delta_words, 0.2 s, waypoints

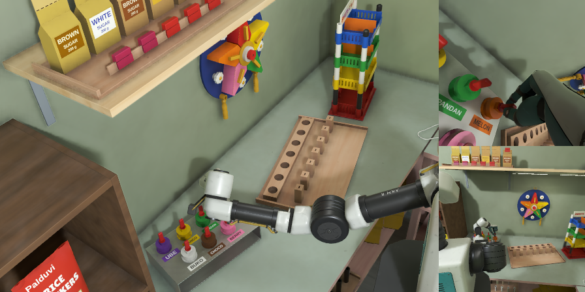R -119 1120 1077, 27 93 26, -59 -5 81, 0, tips 15 37 125, 16 55 126, 6 45 63, -10 43 56, -22 42 51. Base. Camera 1250, -7 65 76, 99 10 0

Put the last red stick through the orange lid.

R up 1t500498500i500502500m500500500r500499499l501500500 B500500500
